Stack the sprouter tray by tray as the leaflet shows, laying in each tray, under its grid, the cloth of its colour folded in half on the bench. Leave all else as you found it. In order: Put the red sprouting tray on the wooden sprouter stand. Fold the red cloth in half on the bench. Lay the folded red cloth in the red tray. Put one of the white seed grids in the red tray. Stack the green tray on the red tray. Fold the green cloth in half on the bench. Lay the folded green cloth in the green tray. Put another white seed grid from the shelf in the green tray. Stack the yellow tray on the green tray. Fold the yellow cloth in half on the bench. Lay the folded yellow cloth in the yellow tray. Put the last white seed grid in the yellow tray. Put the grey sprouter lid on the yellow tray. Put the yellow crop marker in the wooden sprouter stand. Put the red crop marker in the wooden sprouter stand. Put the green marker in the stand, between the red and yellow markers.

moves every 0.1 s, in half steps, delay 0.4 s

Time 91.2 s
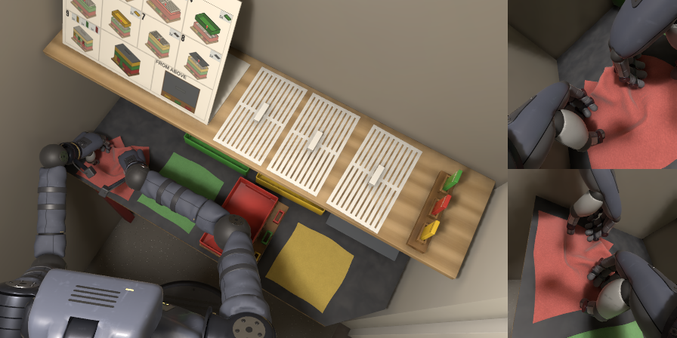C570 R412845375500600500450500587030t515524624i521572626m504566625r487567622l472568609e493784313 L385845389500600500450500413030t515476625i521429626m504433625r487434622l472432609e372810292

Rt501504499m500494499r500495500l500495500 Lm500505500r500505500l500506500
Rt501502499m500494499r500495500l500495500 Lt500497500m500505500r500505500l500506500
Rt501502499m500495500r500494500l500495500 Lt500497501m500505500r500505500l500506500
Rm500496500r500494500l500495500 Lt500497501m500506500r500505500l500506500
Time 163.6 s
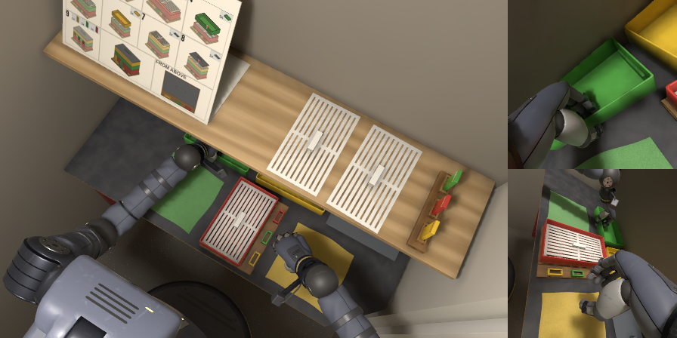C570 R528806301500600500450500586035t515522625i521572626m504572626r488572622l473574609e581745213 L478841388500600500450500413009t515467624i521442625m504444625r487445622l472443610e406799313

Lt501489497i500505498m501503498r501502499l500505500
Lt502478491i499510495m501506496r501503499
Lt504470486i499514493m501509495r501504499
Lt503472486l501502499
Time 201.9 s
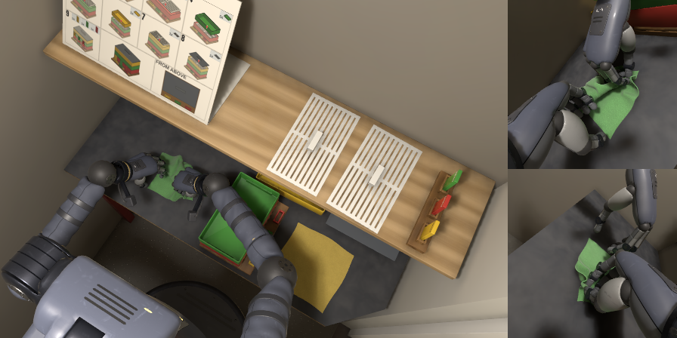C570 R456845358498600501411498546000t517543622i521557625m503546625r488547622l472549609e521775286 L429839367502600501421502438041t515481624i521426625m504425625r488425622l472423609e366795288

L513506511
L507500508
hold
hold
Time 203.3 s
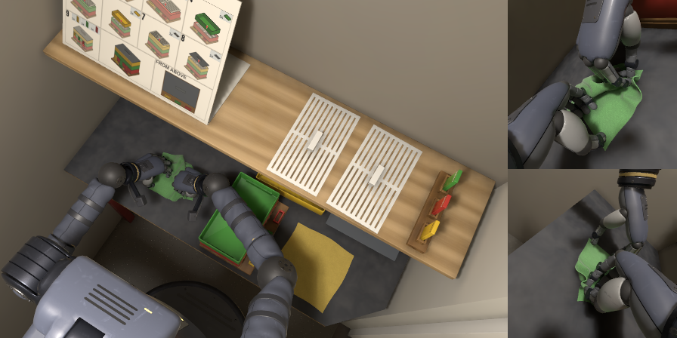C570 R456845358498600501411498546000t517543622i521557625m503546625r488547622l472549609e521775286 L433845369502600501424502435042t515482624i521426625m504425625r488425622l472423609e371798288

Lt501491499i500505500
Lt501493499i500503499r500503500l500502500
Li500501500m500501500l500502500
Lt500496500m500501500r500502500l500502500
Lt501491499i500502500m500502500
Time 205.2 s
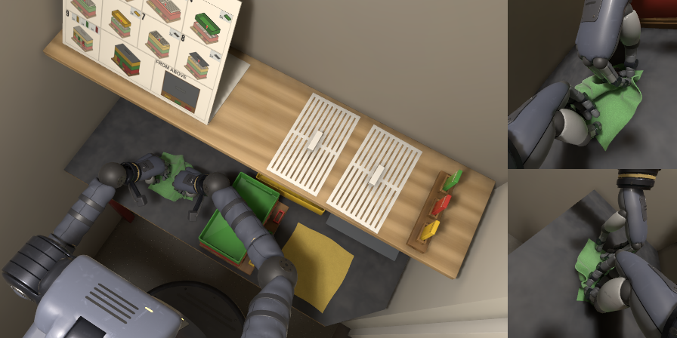C570 R456845358498600501411498546000t517543622i520557625m503546625r488547622l472549609e521775286 L434845370502600501424502435009t515463623i521442625m504438625r488441622l472440609e371798288

L501494502501500502500t500532498i499478499m500480500
Lt500512499i500492500m500492500r500488500l501488499
Lt500498501r500492500l501494499
Lt500492501i501503501
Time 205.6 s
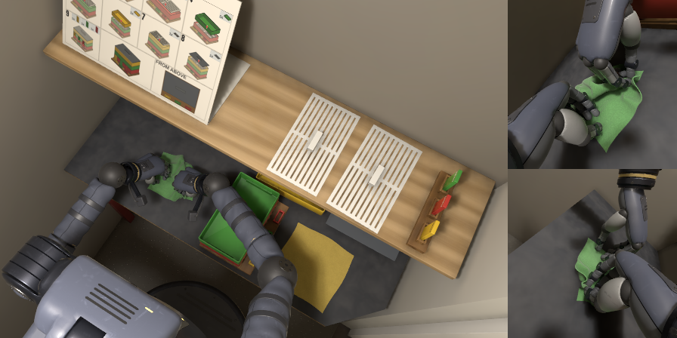C570 R456845358498600501411498546000t517543622i520557625m503546625r488547622l472549609e521775286 L434845370502600501424502435011t515465624i521440625m504438625r488440622l472441610e371798288

Ll500498500
hold
hold
hold
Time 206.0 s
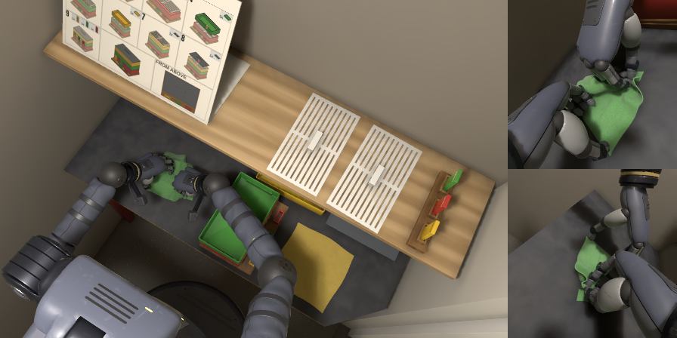C570 R456845358498600501411498546000t517543622i520557625m503546625r488547622l472549609e521775286 L434844370501600501424501435063t515494623i521416625m504417625r488420622l473418609e371798288

hold
hold
L501504502
L502506503
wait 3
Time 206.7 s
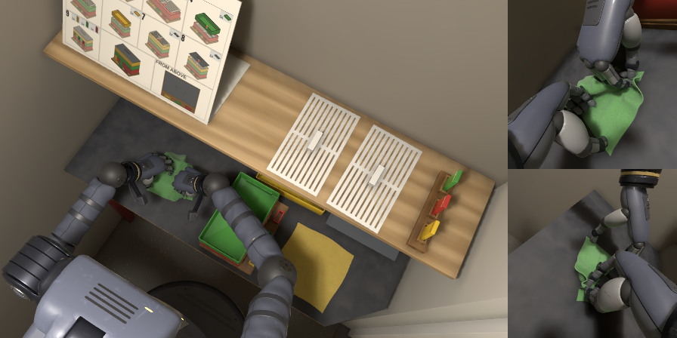C570 R456845358498600501411498546000t517543622i520557625m503546625r488547622l472549609e521775286 L434844370501600501424501435056t515488624i521418625m504418625r488417622l473416609e371798288

L500502500
L500506500
L500508500
L500510500
Lt500499501
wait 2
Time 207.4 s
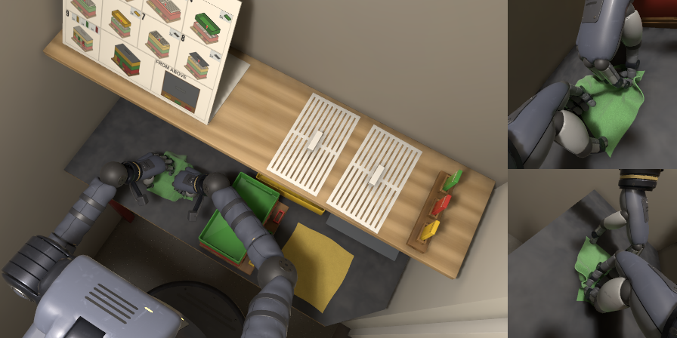C570 R456845358498600501411498546000t517543622i520557625m503546625r488547622l472549609e521775286 L434845370501600501424502435056t515489624i521418625m504418625r488417622l473416609e372798289

L497512499
Lt500498500
hold
Lt499498500
hold
Li500501500r500501500l500501500
Lt500495500i500505500m500505500r500505500l500506500
L500510500
Li500505500r500505500l500505500
Li500505500m500504500r500506500l500505500
Lt500499500i500505500m500504500l500505500
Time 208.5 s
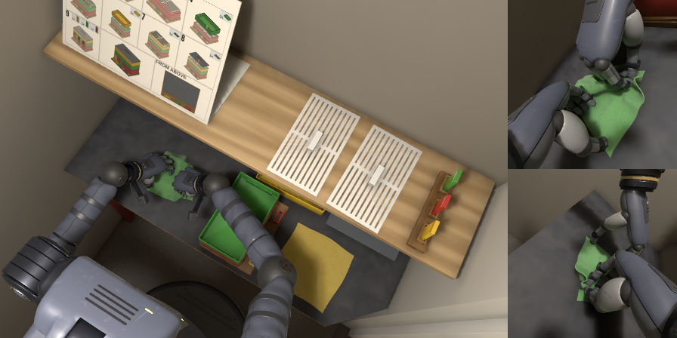C570 R456845358498600501411498546000t517543622i520557625m503546625r488547622l472549609e521775286 L434845370500600501424501435056t515489624i521418625m504418625r488417622l473416609e372798289

Li500505500m500504501r500506500l500505500
Li500505500m500504501r500506500l500505500
Li500505500m500504500r500506500l500505500
Li500506500m500506500r500506500l500505500
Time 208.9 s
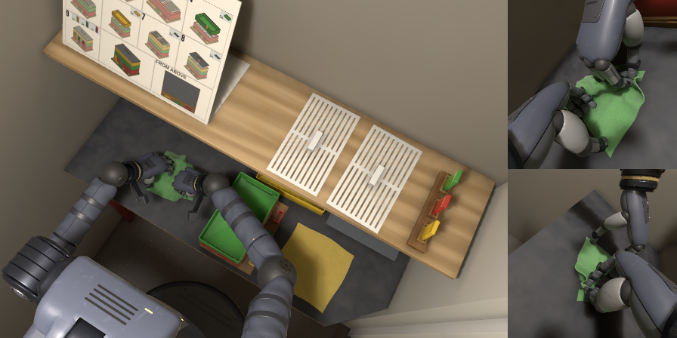C570 R456845358498600501411498546000t517543622i520557625m503546625r488547622l472549609e521775286 L434845370500600501424501435052t515489624i521423625m504423625r488424622l473423609e372798289

L496510498i500506500r500506500l500505500
Li500507500m500505500r500506500l500505500
Li500503499m500506500r500506499l500505500
Lr500506499l500505500
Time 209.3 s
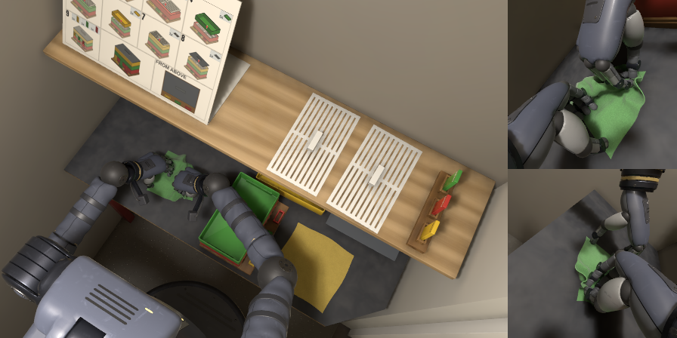C570 R456845358498600501411498546000t517543622i520557625m503546625r488547622l472549609e521775286 L434845370501600501424501435049t515490624i521427626m504427626r488431622l473429609e372798289

Lm500505500r500506500l500505500
Lm500506500l500505500
Li500499500m500503499r500505500l500505500
Lt500487499i499504499r500495500l500497500
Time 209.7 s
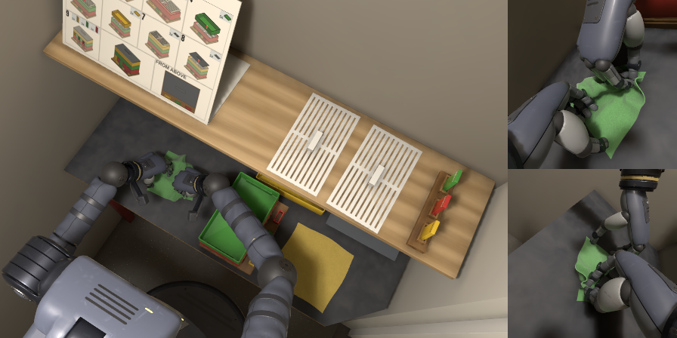C570 R456845358498600501411498546000t517543622i520557625m503546625r488547622l472549609e521775286 L434845371501600502424502435045t516490624i522428626m504434626r488438622l472435609e372798289

Lt501478497i499508498m500505497
Lt501472496i499511498m500506498r500494500
Li500509498m500506498r500499500l500499500
Lt501478496i500507499m500505500r500503500l500503500
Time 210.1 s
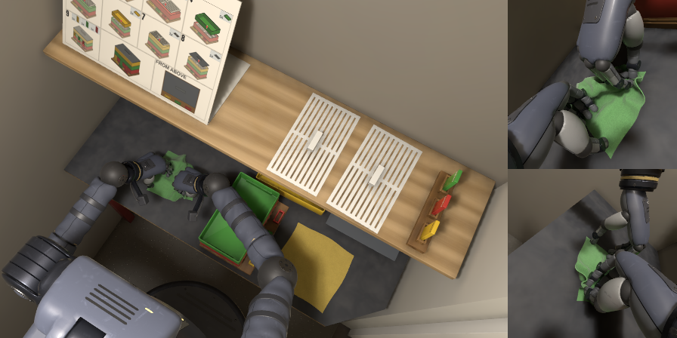C570 R456845358498600501411498546000t517543622i520557625m503546625r488547622l472549609e521775286 L434845371501600502424502435042t515490624i521430625m504436626r488445622l472441609e372798289

Lt501484496i500506499m500506499r500505500l500505500
Lt501488497i500506500m500506500r500506500l500506500
Lt501493498i500506499m501506500r500506500l500506500
L499508498t501494499i500506499m501505500r500505500l500505500
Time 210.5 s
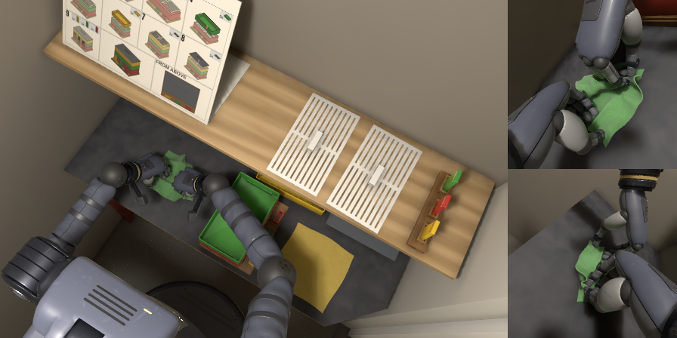C570 R456845358498600501411498546000t517543622i520557625m503546625r488547622l472549609e521775286 L433845370500600501424501435017t515473623i520440623m504443623r488439622l472437609e371798289

Lt501493498i500507498m501506499r500505500l501505500
L498510497t501492498m500506499r500504500l501504500
L498512497t500491497i499508498m500506499r500504500l500504500
Lt500490497m500507499l500503500
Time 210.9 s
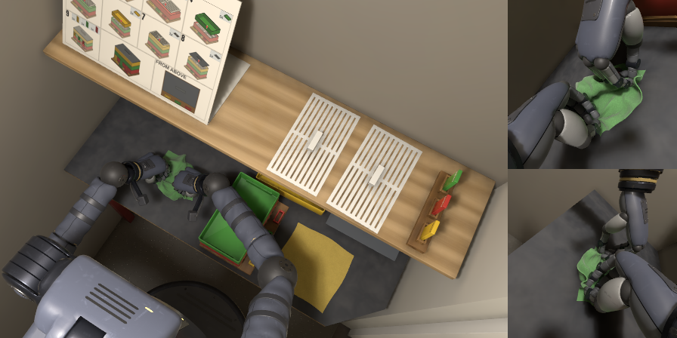C570 R456845358498600501411498546000t517543622i520557625m503546625r488547622l472549609e521775286 L434845371501600501424502435000t516460620i521446623m504448623r488445622l472443609e372798289

Li499509497m500507498r500502500
Lt501488496i500509497m500507498
Li500510497m501507498
L495512496
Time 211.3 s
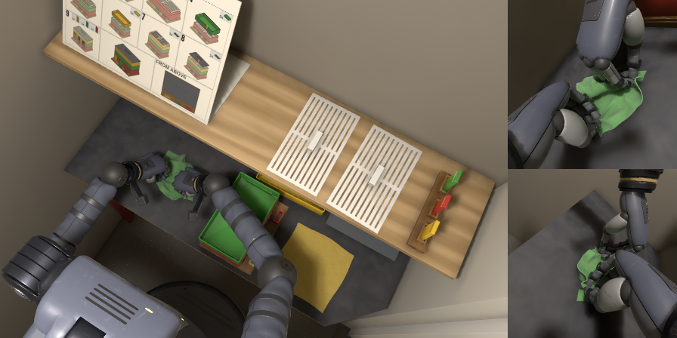C570 R456845358498600501411498546000t517543622i520557625m503546625r488547622l472549609e521775286 L434845371501600502424502435000t517460621i521447624m504450624r488451622l472449609e372798289

Lt501487495i499510496m501507497
Lt501486495i499510496
hold
hold
L495512496t501485494i500511496
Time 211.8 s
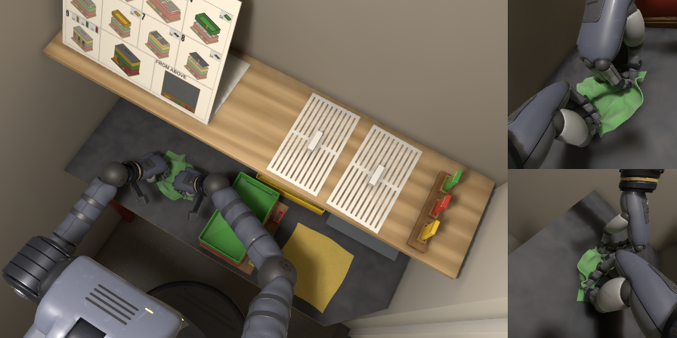C570 R456845358498600501411498546000t517543622i520557625m503546625r488547622l472549609e521775286 L434845371501600502424503435000t517461622i521448625m505453625r488453622l472451609e372798289

hold
hold
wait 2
L498510497
hold
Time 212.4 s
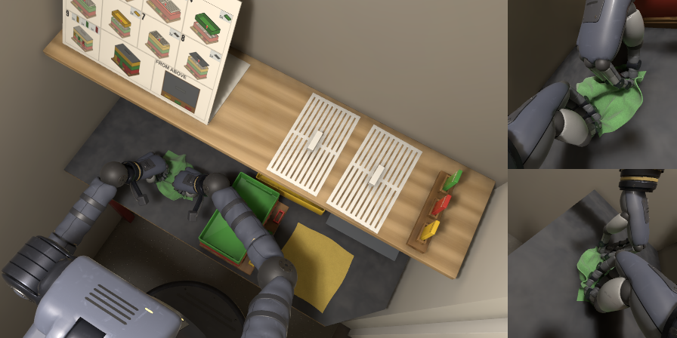C570 R456845358498600501411498546000t517543622i520557625m503546625r488547622l472549609e521775286 L434845371501600502424502435000t517461622i521449625m504454625r488453622l472451609e372798289

hold
R500496500 L498506497
R498490501500502500500 L497500495
R497484499499504498500 L498492497497500502500t500484494
R496478498497506499500 L501482497i498511496
R496474498497508499500 L501476497498502501500
R496476498500510500500 L501476497500504500500
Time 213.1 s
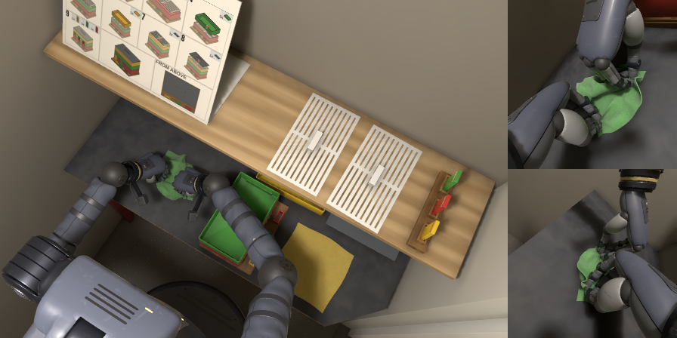C570 R456844358498600501411498547000t517543622i520557625m503546625r488547622l472549609e521775285 L434845370501600501424502435000t517461622i522449625m504454624r488453622l472451609e372798289

R495478496500510500500 L499478498500506500500i500512495
R496478493500510500500 L499480498498506501500i500512495
R497486495500508500500 L499488498
R499496498 Lt501488495m500499499r500496500l500498500
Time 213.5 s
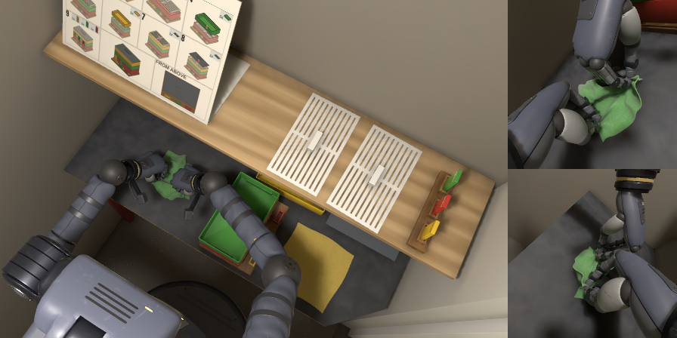C570 R455840358499600500414499551000t517543622i520557625m503546625r488547622l472549609e523774286 L434841370500600500423500436000t516457621i520449625m505457623r488453622l472451609e371797290

R500500500 Ll500496500
L500500500m500499499
L500502500502492499500t500494497i499505497m500495500r500495500l499494501
L501504502503484498500t499510501i501490501m499484503r499485501l498488501
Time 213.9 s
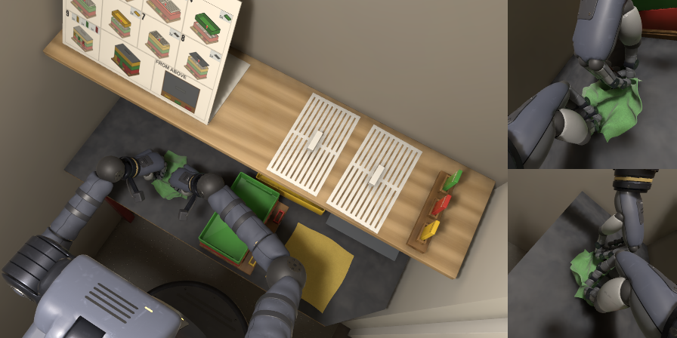C570 R454836357499600500417499556000t517543622i520557625m503546625r488547622l472549609e526773285 L434838369500600499421499438000t516457621i522450625m505457623r488453622l472451609e369796292

L503506501503484498500t499525503i501479502m499472504r500474501l499479501
Lt499528503i502475501m500472502r500481500l501478499
Li499481500r501490499
Li498490499r500495499l501492499
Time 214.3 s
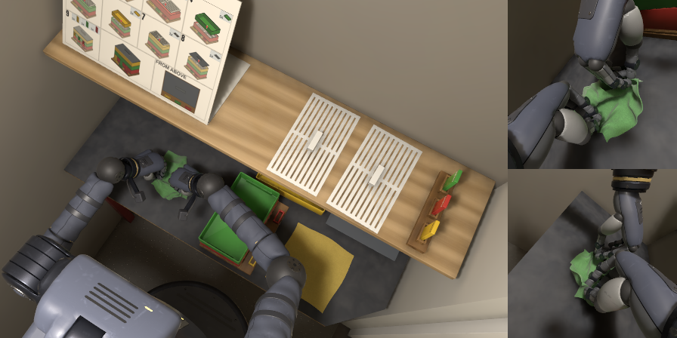C570 R454836357499600500417499556000t517543622i520557625m503546625r488547622l472549609e526773285 L434838369500600500424500435000t516456621i522448625m504453623r488447622l472445610e369797291

Lt500503500
Lt500500501i499499499
Lt500499500
Lt500499500
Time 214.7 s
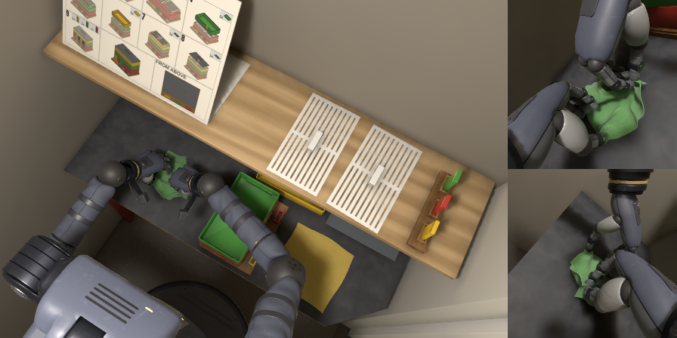C570 R454836357499600500417499556000t517543622i520557625m503546625r488547622l472549609e526773285 L434839370501600501427502431045t515483624i523424626m504423625r488426622l472422609e371798288

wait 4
L500506500
L500516500500498500500
L500522500500496500500
L503522501500494500500
L506516506
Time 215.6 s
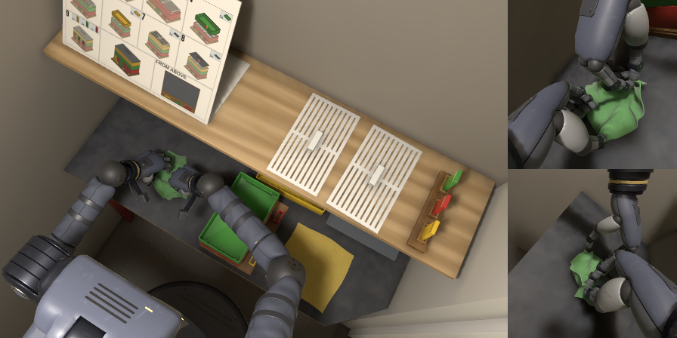C570 R454836357499600500417499556000t517543622i520557625m503546625r488547622l472549609e526773285 L434839370501600501427502432047t515484624i521422625m504422625r487422622l472420609e371798288

L511510512500498500500
L509504511
hold
hold
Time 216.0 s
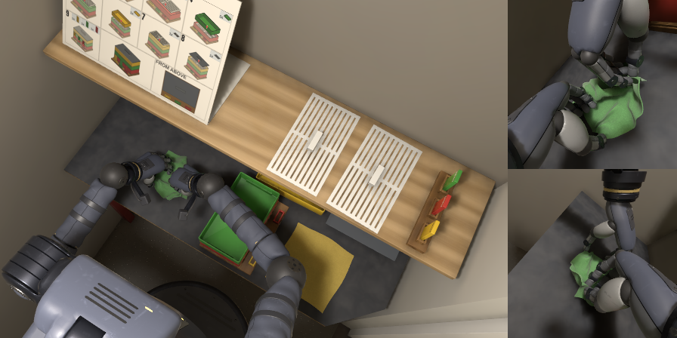C570 R454836357499600500417499556000t517543622i520557625m503546625r488547622l472549609e526773285 L434843370501600501429501430047t515484624i521422625m504422625r487422622l472420609e373799287

hold
hold
L500502500
L500504500
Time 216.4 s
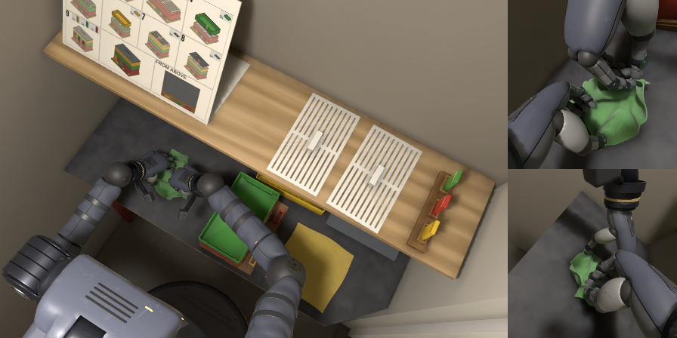C570 R454836357499600500417499556000t517543622i520557625m503546625r488547622l472549609e526773285 L436844372501600501430501429047t515484624i521422625m504422625r487422622l472420609e375799289

L500508500
L500508500
L500508500
L499510498
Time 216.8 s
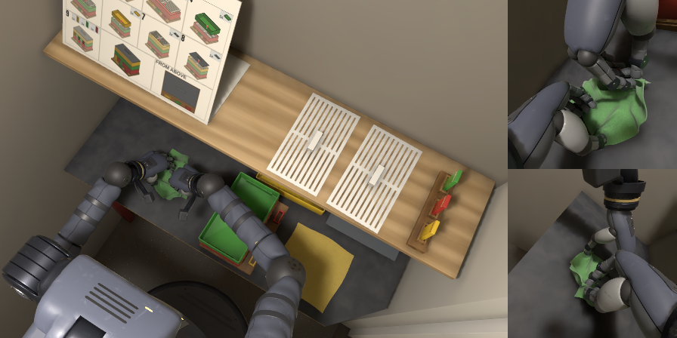C570 R454836357499600500417499556000t517543622i520557625m503546625r488547622l472549609e526773285 L436844372501600501430501429047t515484624i521422625m504422625r487422622l472420609e375799288

hold
L499508498
hold
Lt501500501i500501500
hold
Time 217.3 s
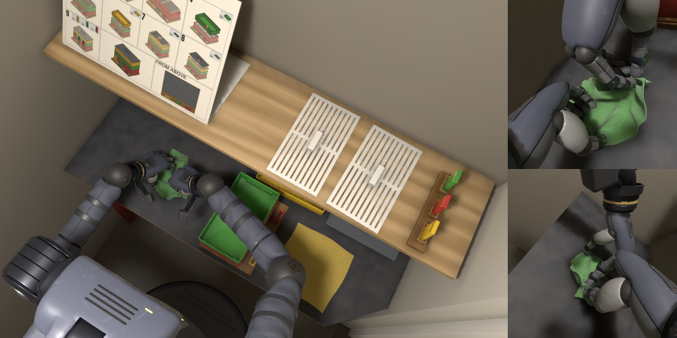C570 R454836357499600500417499556000t517543622i520557625m503546625r488547622l472549609e526773285 L436845372501600501430502429048t515484624i521422625m504422625r487422622l472420609e375799289

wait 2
Lt501495500i500505500m500505500r500506500l501504500
hold
L500508500t500495500i500505500m500505500r500506500l500504500
L500506500t500495500i500505500m500505500r500506500l500504500
Lt500494500m500505500r500506500l500504500
Li500504500m500505500r500506500l500504500
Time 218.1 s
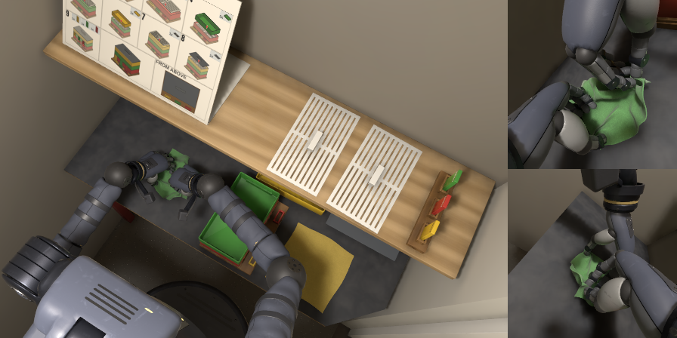C570 R454836357499600500417499556000t517543622i520557625m503546625r488547622l472549609e526773285 L436845372500600501430501429044t515484625i521425625m504424625r487425622l472422609e375799289

Lt500498499i500504500m500505500r500506500l500504500
Li500504500m500505500r500506500l500504500
Li500504500m500505500r500506500l500505500
Li500505500m500505500r500506499l500505500
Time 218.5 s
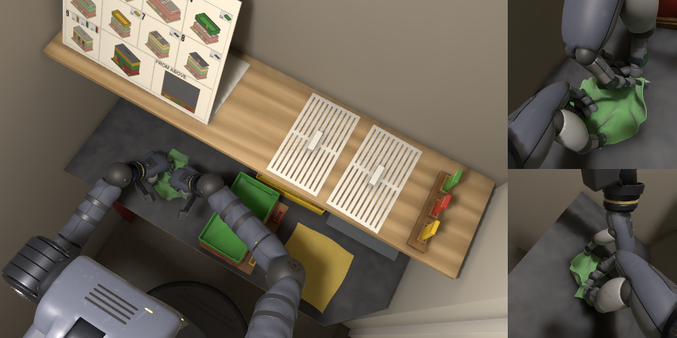C570 R454836357499600500417499556000t517543622i520557625m503546625r488547622l472549609e526773285 L436845371500600501430501429037t515483625i521431625m504431625r487432622l473427609e375799289

Lt500498500i500505500m500505500r500506499l500505500
R500500500 Li500506500m500505500r500506500l500506500
L499508498i500506500m500505500r500505500l500506500
Li500507499m500505500r500505500l500506500
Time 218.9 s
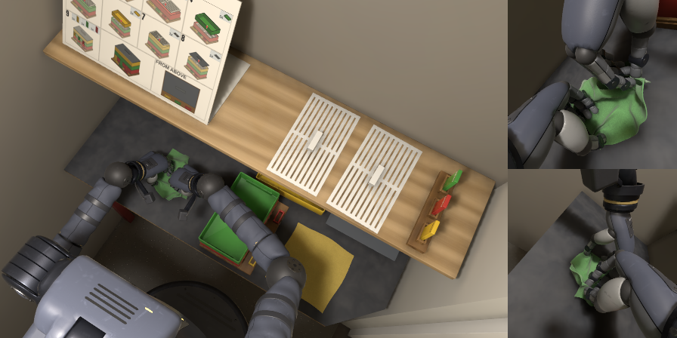C570 R454836357499600500417499556000t517543622i520557625m503546625r488547622l472549609e526773285 L436845372501600501430501429034t515483624i521434625m504435625r487439622l472431609e375799289

Li500502499m500505500r500506500l500506500
Lm500506500r500505500l500506500
Lm500506500r500504500l500506500
Lt500496500i500502499m500501499r500501500l500505500
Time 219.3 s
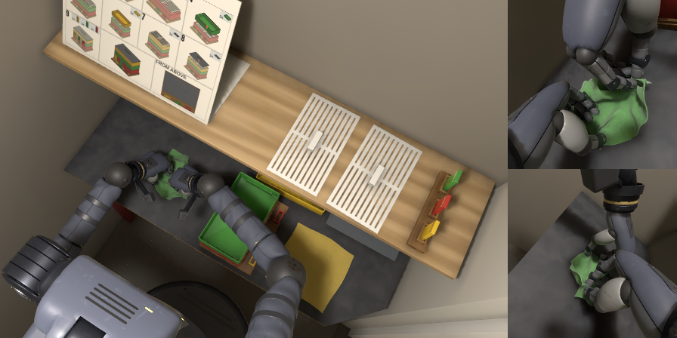C570 R454836357499600500417499556000t517543622i520557625m503546625r488547622l472549609e526773285 L436845372501600502430502429029t515483624i521437626m504442626r487446622l472439610e375799289

Lt501491499i500504499m500502498r500497500l501501500
Lt501487499i500506499m500504498
Lt501486498i500506499
Lm500503499r501500500l500501500
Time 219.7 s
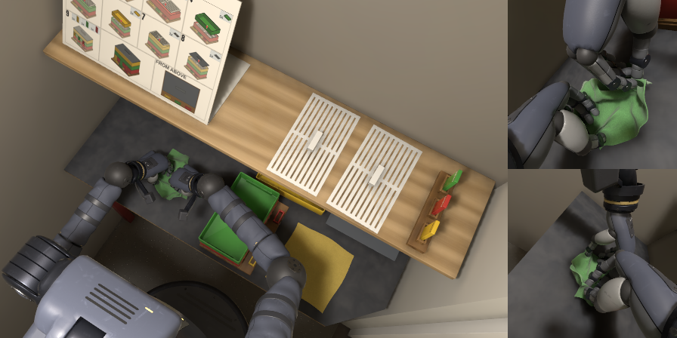C570 R454836357499600500417499556000t517543622i520557625m503546625r488547622l472549609e526773285 L436845372501600502430502429025t515482624i521439625m504446626r487452622l472446610e375799289

Lt501488498i500504499m500503499r500502500l500503500
Lt501489498m500503500r500503500
Lt501489498i500503500l500503499
Lt501489498m500502500r500502500
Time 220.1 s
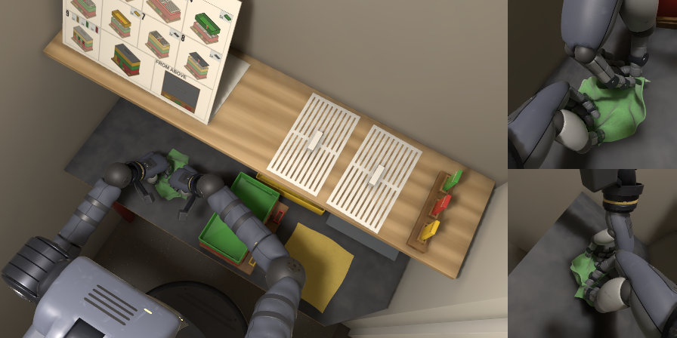C570 R454836356499600500417499556000t517543622i520557625m503546625r488547622l472549609e526773285 L435845371501600501430501429015t515476624i521445624m504449624r487449622l473447610e375799288

Li500503500m500502500
Lt501492499m500502500
Lt501494499i500502500m500502500
L500506500t501493499i499502500m500502500
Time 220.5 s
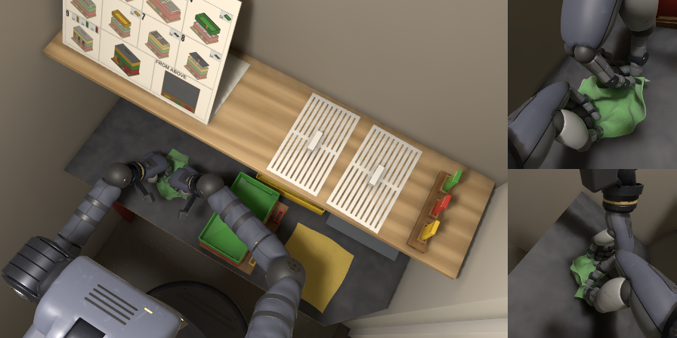C570 R454836357499600500417499556000t517543622i520557625m503546625r488547622l472549609e526773285 L435845371500600501430501429005t515470623i521448624m504453624r487452622l473450609e375799288

L500508500i499503500
hold
Lt501492498i500503499
Lt501491498i500503499
Li500503499
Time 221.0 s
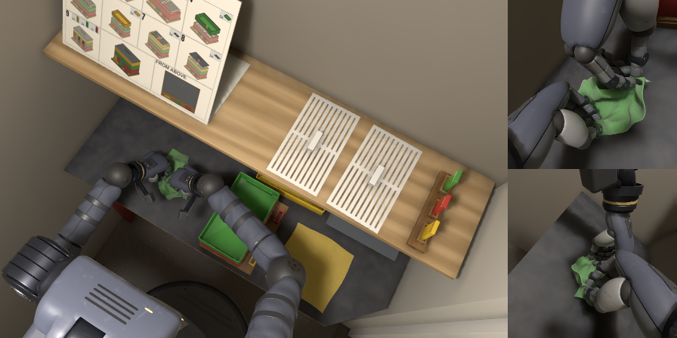C570 R454836357499600500417499556000t517543622i520557625m503546625r488547622l472549609e526773285 L436845372501600501430501429000t515467623i521450624m504454624r487453622l473451609e375799289

L500508500
Li500504499
L500506500
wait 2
L500508500
hold
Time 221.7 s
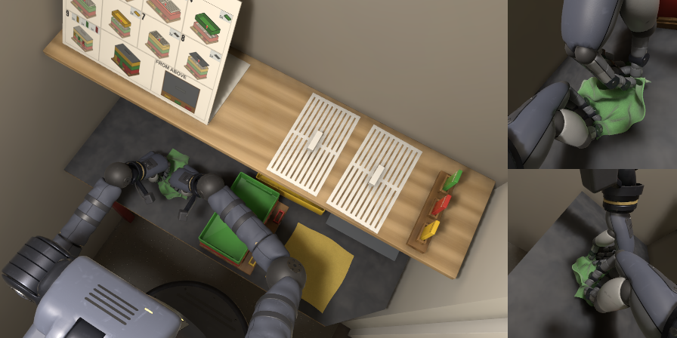C570 R454836357499600500417499556000t517543622i520557625m503546625r488547622l472549609e526773285 L436845372501600501430501429000t515467624i521451625m504454625r487453622l473451609e375799289

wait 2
R501500502500502500500 L499500498
R501498502 L499492498
R503494501500502500500 L500480500t501491498
R504488500500506500500 L500468500
R503482498501510502500 L500464500i499504498
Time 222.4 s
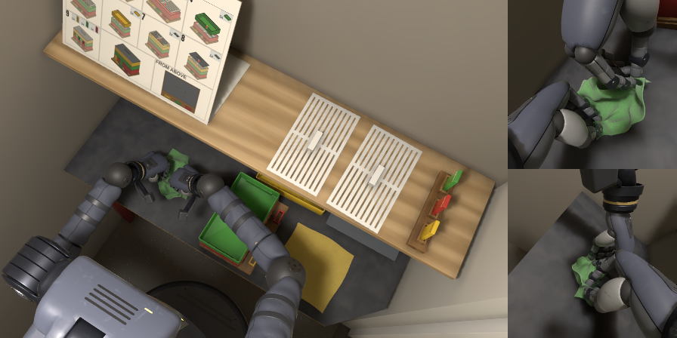C570 R454836357499600500417499556000t517543622i520557625m503546625r488547622l472549609e526773285 L436845372501600501430501429000t515467624i521452625m504454625r487453622l473451609e375799289

R503478501503514501500 L500466500501500497500t501491497i499505498
R503474501503516501500 L500468500
R504468502502516503500 L500470500501500497500
R504466502502516503500 L501470502
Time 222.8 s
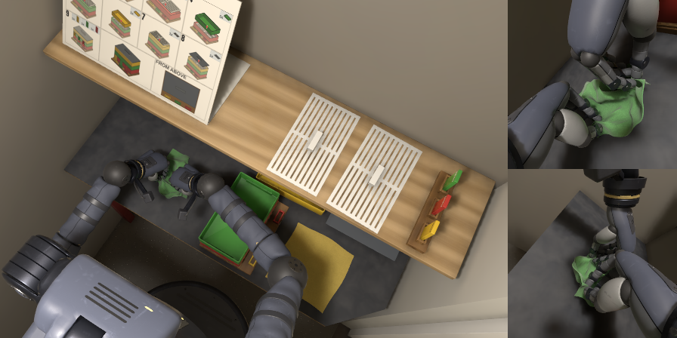C570 R455835357499600500419499559000t517543622i520557625m503546625r488547622l472549609e527773285 L436841372501600501430501429000t515466624i521451625m504454625r487453622l473451609e374799289

R504466502502514503500 L501472502503500498500
R505466501504514502500 L501472502503500498500
R506466503504514502500 L500472500502500496500
R504468502505512504500 L501470502504500495500
